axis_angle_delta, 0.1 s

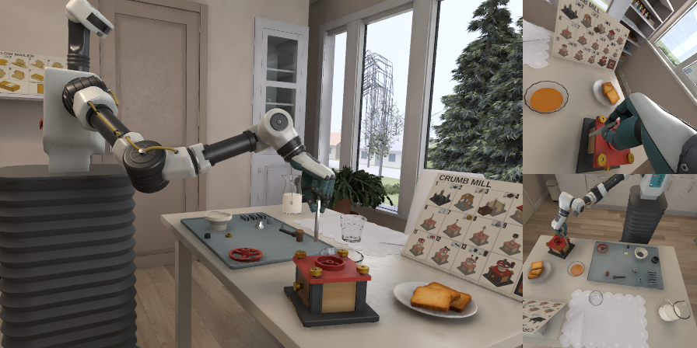R 501 -624 957, 2 -1 -100, 77 -64 3, 0, tips 15 37 124, 16 56 126, 6 45 62, -10 43 56, -22 41 51. Base. Camera -38 -1325 1143, 47 87 -12, 88 -47 3

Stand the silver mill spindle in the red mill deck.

position: -1.7 -5.0 0.8; rotation: -0.08 -0.04 -1.00 6.0; thumb: 0.2 1.5 -0.5; index: 0.2 -1.5 -0.6; middle: 0.0 0.0 0.0; ring: 0.0 0.0 0.0; little: 0.1 -0.1 0.1
base: 0.0 0.0 0.0
